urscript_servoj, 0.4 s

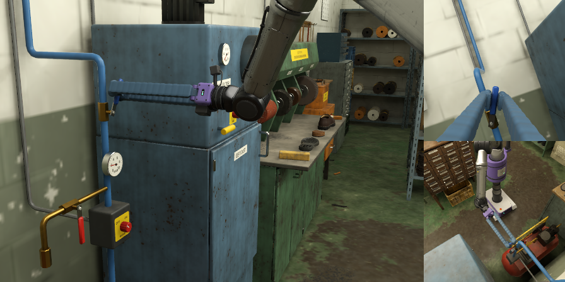R joints 44 56 88 -50 -65 52, 1005 -550 1301, 100 -1 0, -1 -90 -43, 17. Torso joints 322. Camera 241 527 1465, 39 -89 -24, -92 -40 1
servoj([0.7689, 0.9692, 1.5435, -0.8666, -1.1289, 0.9111])
rq_move(233)
set_torso([0.322])

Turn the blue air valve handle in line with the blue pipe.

servoj([0.7518, 0.9452, 1.5820, -0.8531, -1.1313, 0.5924])
rq_move(255)
